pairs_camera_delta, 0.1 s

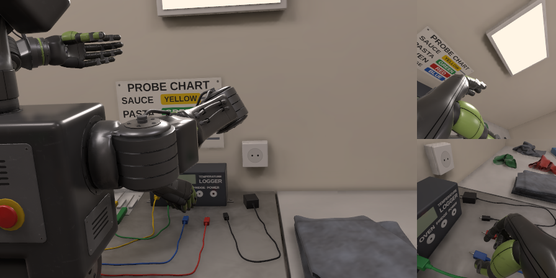R -76 192 1147, 9 70 71, 99 -2 -10, 21, tips 15 22 124, 15 73 126, 6 44 74, -10 41 64, -22 40 58. L -228 -230 896, 99 -12 -9, -7 16 -98, 96, tips 15 12 123, 21 -106 124, 4 -106 125, -13 -107 122, -28 -104 102. Base. Camera 1325, -5 -97 -25

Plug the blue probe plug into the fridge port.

R: position x=+4 y=+17 z=-4 rotation rx=-0.2 ry=+0.1 rz=+0.0 thumb thumb_x=+0 thumb_y=+0 thumb_z=+0 index index_x=+0 index_y=+0 index_z=+0 middle middle_x=+0 middle_y=+0 middle_z=+1 ring ring_x=+0 ring_y=+0 ring_z=+0 little little_x=+1 little_y=+0 little_z=+1 | L: position x=+0 y=+0 z=+1 rotation rx=+0.0 ry=+0.0 rz=-0.1 | base forward=+0 left=+0 turn_left=+0.0
